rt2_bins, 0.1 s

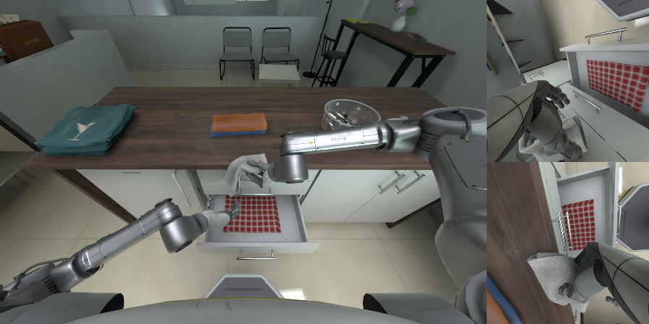R 558 -31 864, 70 68 -22, -16 -16 -97, 4, tips 16 37 135, 25 57 136, 3 56 137, -11 53 132. L 439 87 766, 90 0 -43, 15 94 31, 84, tips 11 -1 134, 25 -101 135, 7 -101 135, -12 -101 131. Base. Head 0 49. Camera 133 0 1378, 66 0 -75, 0 -100 0

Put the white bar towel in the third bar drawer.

0 128 128 128 128 128 128 255 128 128 128 128 128 128 128 128 128 128 128 128 130 124 129 126 124 132 61 128 127 128 128 129 128 128 129 128 128 130 128 128 128 128 128 128
